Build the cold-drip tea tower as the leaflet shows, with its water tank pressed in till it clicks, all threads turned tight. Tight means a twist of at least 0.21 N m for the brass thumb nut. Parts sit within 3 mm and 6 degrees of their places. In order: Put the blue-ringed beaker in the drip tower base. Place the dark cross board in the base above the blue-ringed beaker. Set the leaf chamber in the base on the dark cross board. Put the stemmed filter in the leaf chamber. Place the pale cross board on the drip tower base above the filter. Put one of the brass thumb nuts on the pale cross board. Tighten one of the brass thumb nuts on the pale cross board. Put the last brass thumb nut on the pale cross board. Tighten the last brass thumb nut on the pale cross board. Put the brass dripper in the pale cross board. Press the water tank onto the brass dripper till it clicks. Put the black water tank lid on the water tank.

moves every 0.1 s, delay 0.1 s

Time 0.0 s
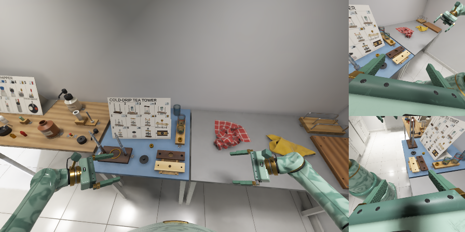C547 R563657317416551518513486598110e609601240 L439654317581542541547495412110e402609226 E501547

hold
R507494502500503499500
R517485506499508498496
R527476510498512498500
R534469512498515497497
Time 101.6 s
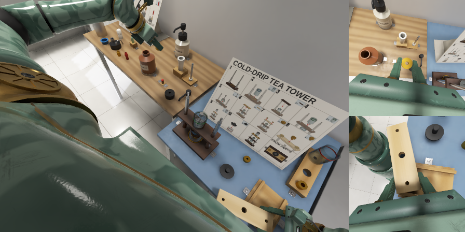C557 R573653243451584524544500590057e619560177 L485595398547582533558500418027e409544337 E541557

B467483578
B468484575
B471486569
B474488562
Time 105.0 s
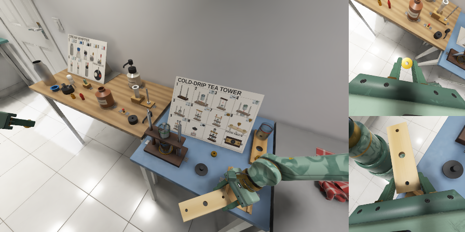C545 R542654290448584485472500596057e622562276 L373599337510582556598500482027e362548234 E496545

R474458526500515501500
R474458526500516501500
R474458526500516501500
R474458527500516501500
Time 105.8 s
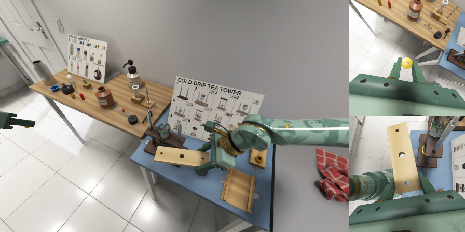C545 R522621312446584509516500599057e616553287 L373599337510582556598500482027e362548234 E496545

R478462523500514500500
R481467521501512500500
R485474517501510501500
R489481512500507501500
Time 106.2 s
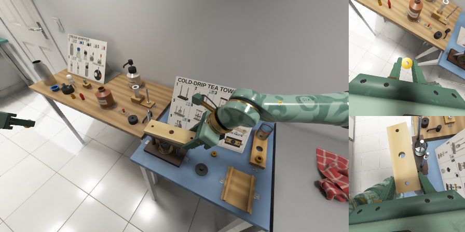C545 R511603324450584521539500592057e608548295 L373599337510582556598500482027e362548234 E496545

R494489506500504500500
hold
hold
hold
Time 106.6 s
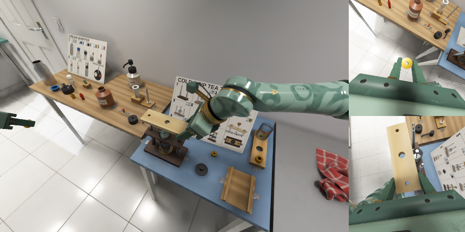C545 R508598327452584525545500589057e605546298 L373599337510582556598500482027e362548234 E496545

hold
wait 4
R498500510
R495500521
R492501528
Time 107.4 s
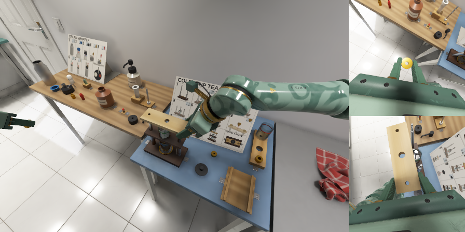C545 R507598330451584525545500589057e604546298 L373599337510582556598500482027e362548234 E496545

R492501530501501500500
R492502527
R494504522501501501500
R497507513
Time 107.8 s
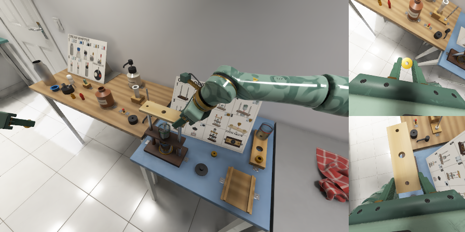C545 R504599342452584525546500589057e598547302 L373599337510582556598500482027e362548234 E496545

R499509505
R500507501
hold
hold
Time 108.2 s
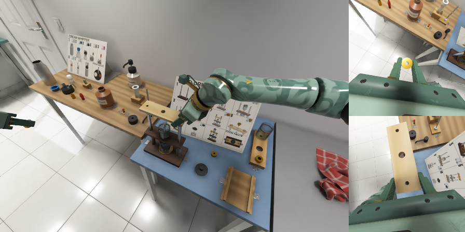C545 R503602344451583526546500589057e596549303 L373599337510582556598500482027e362548234 E496545

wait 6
R501500499
R501501499
R500503499
R500504499
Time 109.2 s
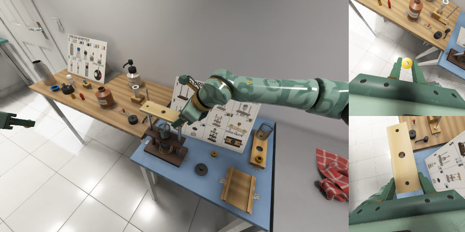C545 R504603344451583526546499589057e597549303 L373599337510582556598500482027e362548234 E496545

R500505499e498499501
R500505499
R500505500
R501505500
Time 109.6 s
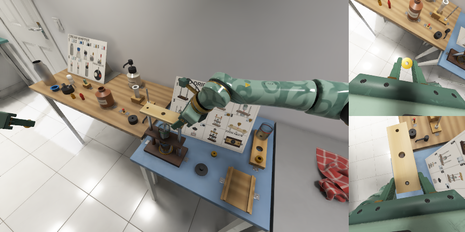C545 R503605344451584526546499589057e596549303 L373599337510582556598500482027e362548234 E496545

R500505499
R500505499
R500506499
R500499499
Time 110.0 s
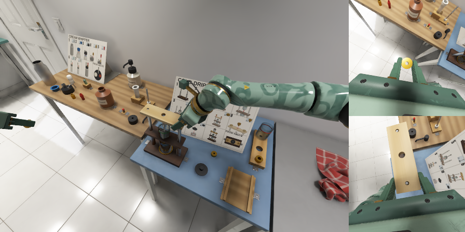C545 R503606344451583526546499589057e596550303 L373599337510582556598500482027e362548234 E496545

hold
hold
hold
hold
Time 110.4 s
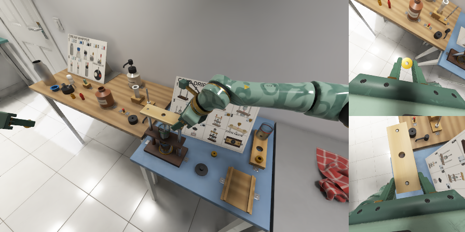C545 R503606344451584526546499589057e596550303 L373599337510582556598500482027e362548234 E496545

hold
R500500500
R500502500500499500500
R500503500
R500504500
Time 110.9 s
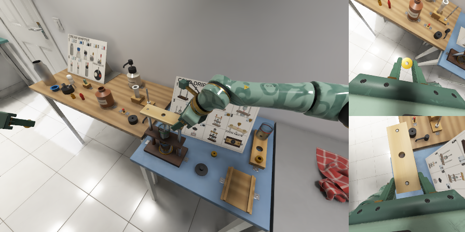C545 R503607344451584525546499589057e596550303 L373599337510582556598500482027e362548234 E496545

R500504500
R500503500
R500502499
R501502499
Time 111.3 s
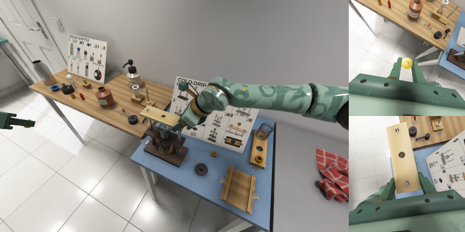C545 R503609344451584525545500589057e596551303 L373599337510582556598500482027e362548234 E496545

R500503500
R500502500
R500503500
R500504500
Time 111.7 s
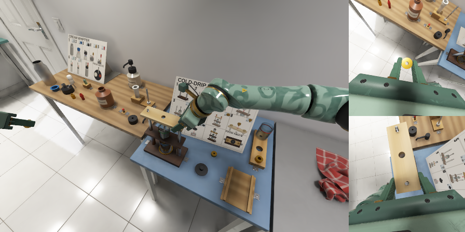C545 R503609344451584525545499589057e596552303 L373599337510582556598500482027e362548234 E496545

R500505500
R500500500
hold
hold
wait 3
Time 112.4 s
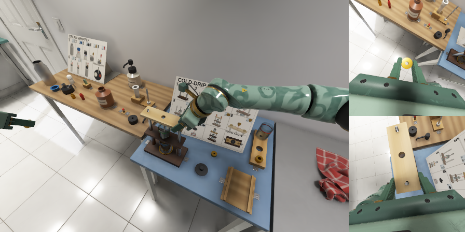C545 R503609344451584525545499589057e596552303 L373599337510582556598500482027e362548234 E496545

R500500500500500500515
hold
hold
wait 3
R501488499 L513499502500502500500
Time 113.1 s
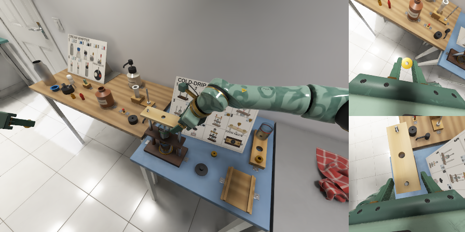C545 R503609344451584525545499589072e596552303 L373599337510582556598500482027e362548234 E496545

R502476498 L528498504500504500500
R508469497500502500500 L541498506500505500500
R518469495500503500500 L547498508500506500500
R531471491499505499500 L551497509500506500500
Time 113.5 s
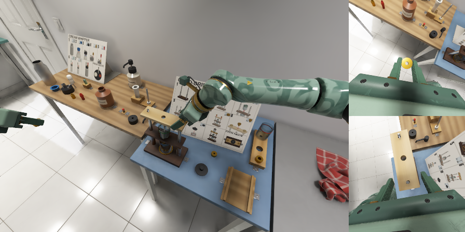C545 R504603344451584525546500589072e598548302 L380599339512582556598500479027e363550237 E496545

R541475487499508499500 L553497509500507500500
R546478485499509499500 L554497509500507500500
R548479485499509499500 L554497508500507500500
R548478486498508498500 L553497508500507500500
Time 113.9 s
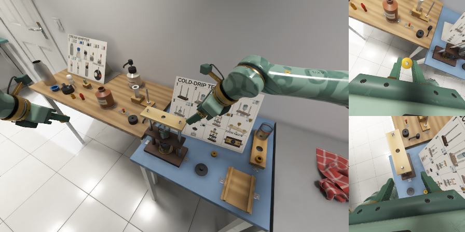C545 R520590339455584530555500584072e611542293 L405598343518582554595500468027e366557247 E496545

R548479485498508498500 L553497509500507500500
R547479485498509499500 L553498509500507499500
R547479485499509499500 L553497508500507499500
R543481486499508499500 L553497508501507500500
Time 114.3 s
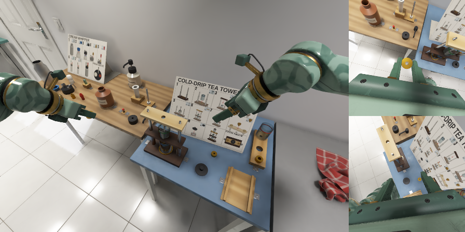C545 R540581333460585534565500576072e624538278 L427597346524582552591500459027e372563260 E496545

R538483488498507499500 L552497509501506500500
R529487491498505499500 L551498509500506500500
R520491494499503499500 L550497509500507500500
R511495497500502499500 L545497507500506500500
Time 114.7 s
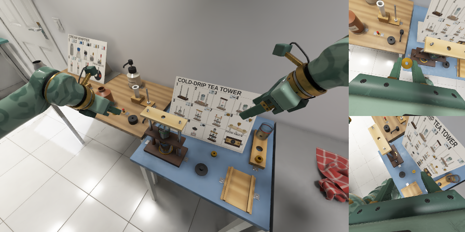C545 R554574328464586536572501569072e632537264 L447596350528582550588500452027e383567274 E496546

L538498506500505500500
L531498504500504500500
L524498504501503499500
L514499502
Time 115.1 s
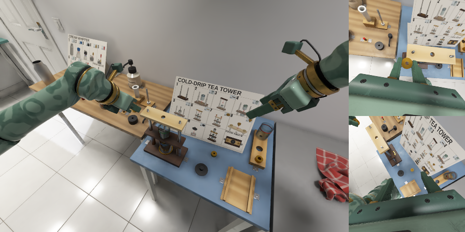C545 R558573327466586537574500568072e633537262 L466595353532583547583500444027e393567284 E496545

L505499500500501500500
hold
hold
hold
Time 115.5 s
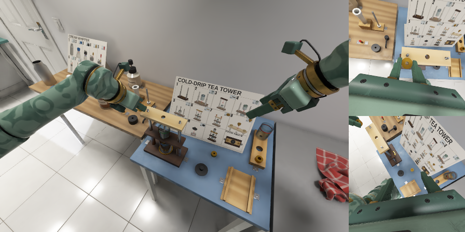C545 R558573327466587537574500568072e633537262 L470595353533582546582500442027e396567285 E496545

hold
L499499499
hold
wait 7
L505501506
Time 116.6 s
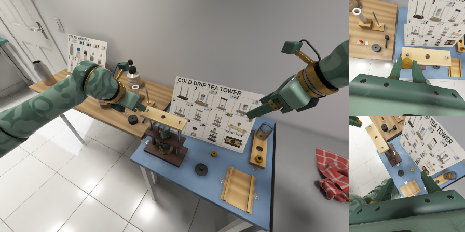C545 R558573327466587537574500568072e633537262 L470595353533582546582500442027e395567285 E496545

L510502513
L511504515
L510505512
L506507506
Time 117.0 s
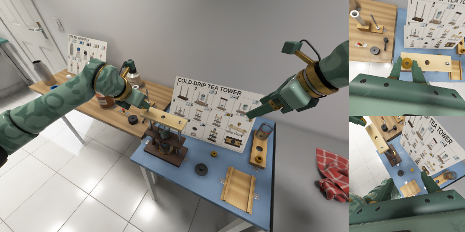C545 R558573327466587537574500568072e633537262 L473596358533582546582500442027e399568288 E496545

L502508502
hold
hold
hold
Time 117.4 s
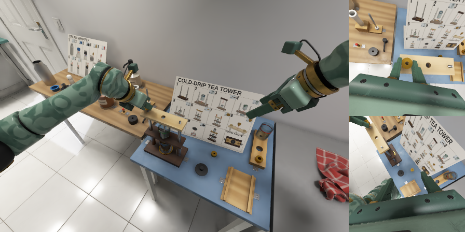C545 R558573327466587537574500568072e633537262 L475599359533582546582500442027e402569289 E496545

hold
L500500500
hold
hold
L500499499
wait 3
L500500499
L500501499
L500503499
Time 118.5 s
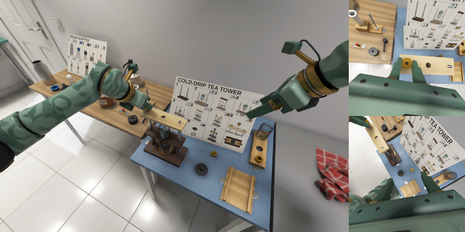C545 R558573327466587537574500568072e633537262 L475599359533582546582500442027e402569289 E496545

L500504499
L500504500
L500504500
L500503499
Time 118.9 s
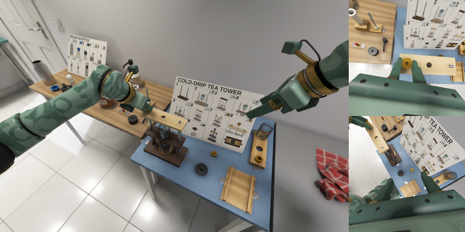C545 R558573327466587537574500568072e633537262 L475601359533582546582500443027e402570288 E496545

L500505499
L500506499
L499498500500500500500
hold
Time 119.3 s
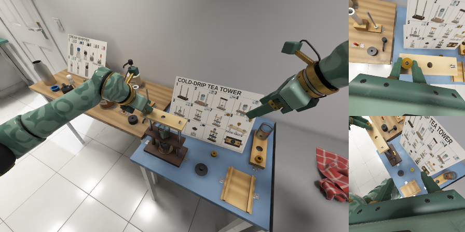C545 R558573327466587537574500568072e633537262 L475602359533582546582500442027e402571288 E496546

hold
hold
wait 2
L500499499500500500500
hold
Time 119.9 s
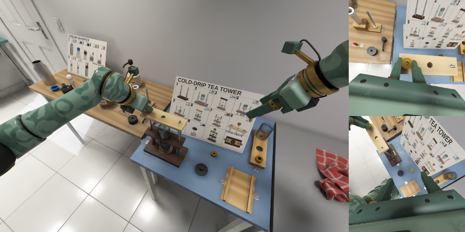C545 R558573327466587537574500568072e633537262 L475602359533582546582499442025e402571288 E496545

hold
hold
L499499499500500500517
hold
hold
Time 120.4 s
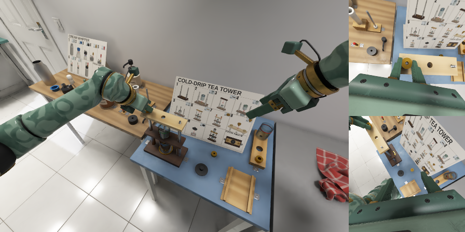C545 R558573327466587537574500568072e633537262 L475602359533582546582499442039e402571288 E496545

hold
L500499500499500501500
L500498500495499504500
L500496499491499507500
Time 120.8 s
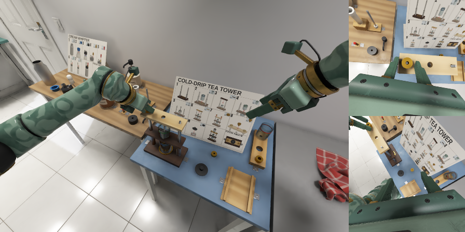C545 R558573327466587537574500568072e633537262 L475602359532583545582500442042e402570288 E496545

L500496499487499509500
L500498499485500510500
L500499499484500511500
L500501499484500511500
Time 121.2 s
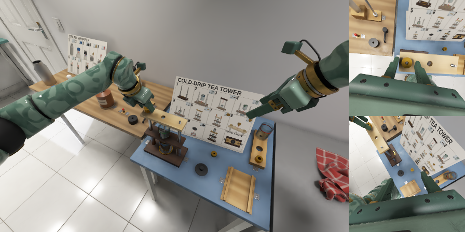C545 R558573327466587537574500568072e633537262 L474601359520594528582500443042e408562295 E496545

L500501499485499511500
L500502498486499510500
L500501498488500508500
L500500499491500506500
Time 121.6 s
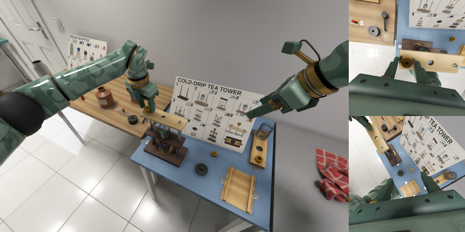C545 R558573327466587537574500568072e633537262 L474602359505600507583500444042e421553301 E496545

L500500500495500504500
hold
L499500499
L499499499
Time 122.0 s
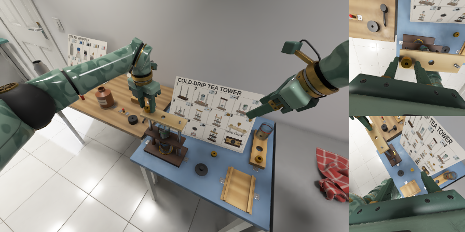C545 R558573327466587537574500568072e633537262 L474603359500600500583500444042e427549303 E496545

hold
hold
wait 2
L500503499500500500497
L500505499500500500481
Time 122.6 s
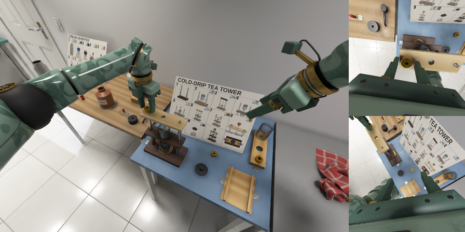C545 R558573327466587537574500568072e633537262 L474602359500600501583501444042e427549303 E496545

L500504499
hold
hold
L500502499499513500500
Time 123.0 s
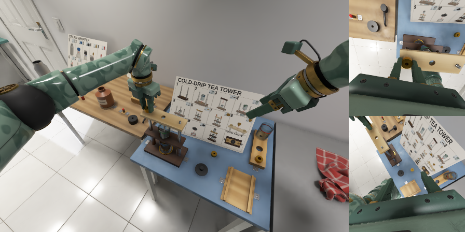C545 R558573327466587537574500568072e633537262 L474603359500600501583501444026e427550303 E496545

L500502499499528500500
L501502499500540500500
L501502499500546500500
L501502499500548500500
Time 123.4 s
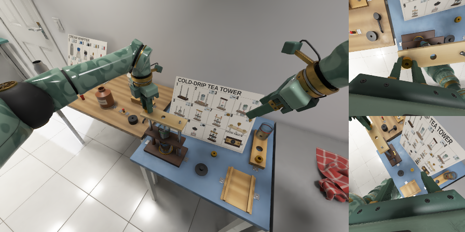C545 R558573327466587537574500568072e633537262 L474603359500600501565501424026e427548303 E496545

L501502499500549500500e499497500
L501501499500549500500
L501501499499549500500
L501501499499550500500
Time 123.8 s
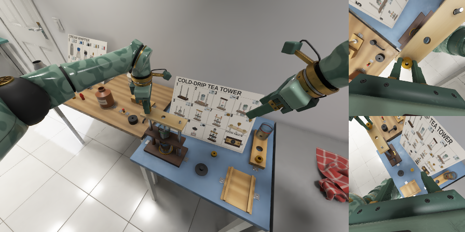C545 R558573327466587537574500568072e633537262 L474604359500600501493501400026e427546303 E496545

L501501499500549500500
L501501499500549500500
L501501499500548500500
L501501499500543500500e500499500
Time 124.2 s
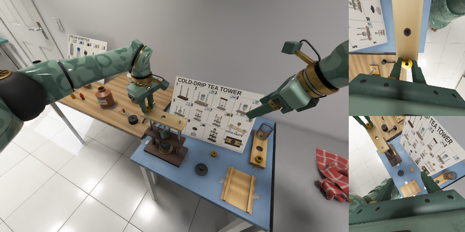C545 R558573327466587537574500568072e633537262 L474604359500600501436501423026e427543304 E496545

L501501499500535500500
L501501499500521500500
hold
L501501499500502500500
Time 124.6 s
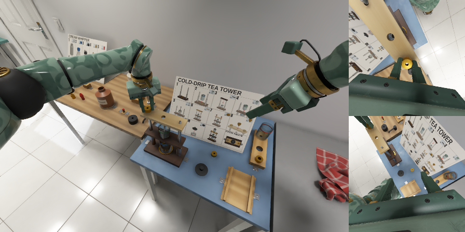C545 R558573327466587537574500568072e633537262 L474604359500600501404500471026e427542304 E496545

hold
hold
L500500500
hold
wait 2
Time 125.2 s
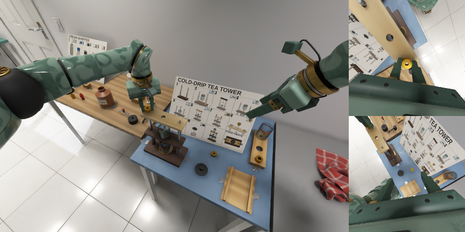C545 R558573327466587537574500568072e633537262 L474604359500600501404500473026e427542304 E496545

L500500500500500500509
L500500499
L501501499500499500500
L500501499500487500500
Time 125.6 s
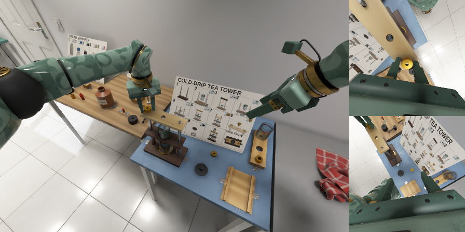C545 R558573327466587537574500568072e633537262 L474604359500600501404500473035e427542303 E496545

L500500499500471500500
L500499500500457500500
L500499500500449500500
L500499499500445500500
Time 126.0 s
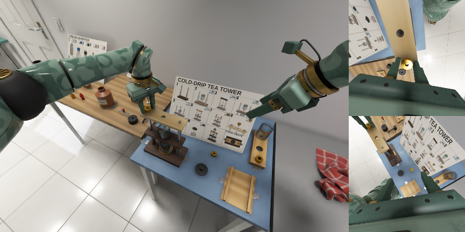C545 R558573327466587537574500568072e633537262 L474604359500600501427500432035e427543303 E496545

L500500499500444500500
L500500499500444500500e500511499
L500500500500444500500
L500500500501444500500
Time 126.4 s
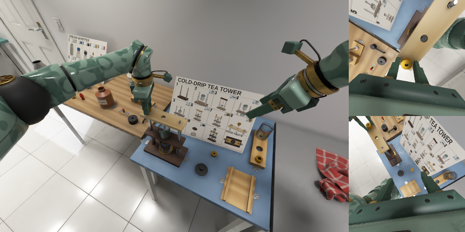C545 R558573327466587537574500568072e633537262 L474604358500600500489500401035e427546303 E496546

L500500499501444500500
L500500499500444500500
L499499500500444500500
L500499500500444500500
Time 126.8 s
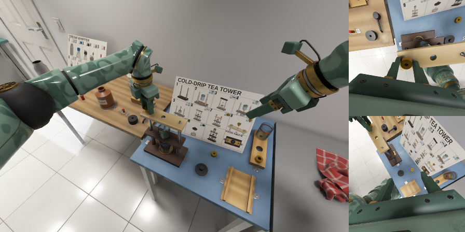C545 R558573327466587537574500568072e633537262 L474604359500600500573500432035e427549303 E496545

L500500499500444500500
L500500499500444500500
L500500499500444500500
L500500499500444500500e500502500
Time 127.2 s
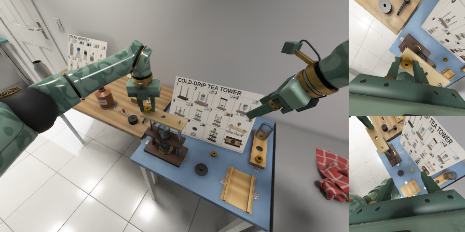C545 R558573327466587537574500568072e633537262 L474604359500600500600500497035e427552303 E496545

L500500500500444500500
L499499500500444501500e500498500
L500500499500444500500
L500499500500444500500e500499500
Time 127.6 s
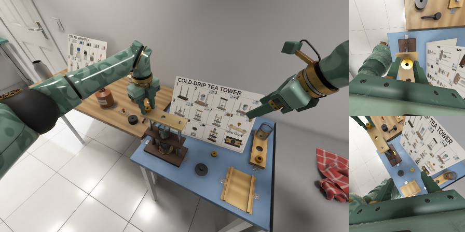C545 R558573327466587537574500568072e633537262 L474604358500600500570500571035e428552303 E496545

L500500500500444500500e500498500
L500499500500444500500
L500499499500444500500e499499500
L500499499500444500500
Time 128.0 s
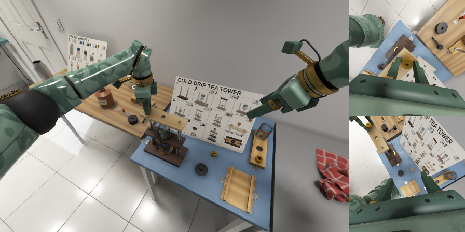C545 R558573327466587537574500568072e633537262 L474604359500600500485500599035e428553303 E496545

L499499500500444500500
L500500499500444500500
L500500499500444500500
L500500499500449500500
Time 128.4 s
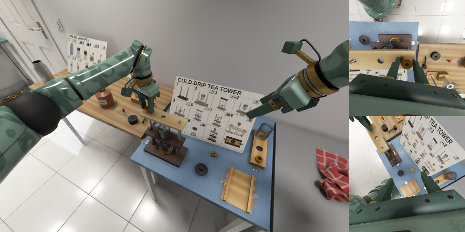C545 R558573327466587537574500568072e633537262 L474604359500600501417499556035e428554303 E496545

L500500500500458500500e508517497
L500500500500473500500e509519497
hold
L500500500500498500500
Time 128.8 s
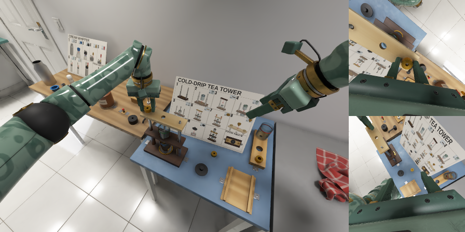C545 R558573327466587537574500568072e633537262 L474604359500600500400500507035e430560302 E496545

L500499499500500500488
L500499499
hold
hold
L500499499500502500500
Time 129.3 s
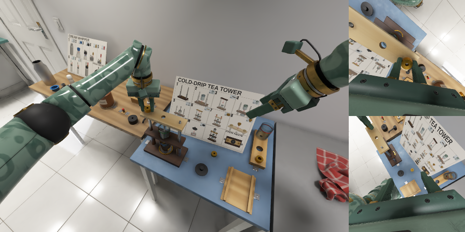C545 R558573327466587537574500568072e633537262 L474604359500600500400500507027e431560301 E496545

L501499499500513500500e496493500
L501499499500528500500e493486501
L500499499500543500500
L500499499500552500500e493484502
